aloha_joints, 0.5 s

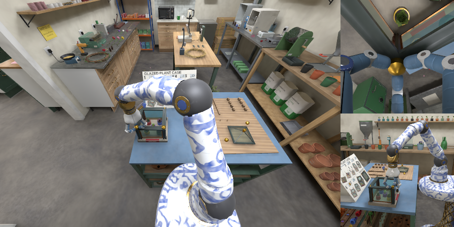R joints -25 30 29 93 -16 62 -147, 399 348 1045, 0 0 -100, -90 -43 0, 22, tips 0 -19 133, 16 9 132, -17 10 133. Torso joints 583. Base. Head 0 49. Camera 18 151 1605, 66 0 -75, 0 -100 0
[-0.429, 0.521, 0.508, 1.617, -0.280, 1.075, -2.571, 0.16, 0.000, -0.019, 0.133, 0.016, 0.009, 0.132, -0.017, 0.010, 0.133, 0.583, 0.000, 0.000, 0.000, 0.000, 0.849]

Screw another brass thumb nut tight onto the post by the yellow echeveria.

[-0.585, 0.490, 0.291, 1.617, -0.156, 1.056, -1.584, 0.03, 0.000, -0.007, 0.125, -0.001, -0.001, 0.120, 0.001, -0.001, 0.119, 0.583, 0.000, 0.000, 0.000, -0.002, 0.849]
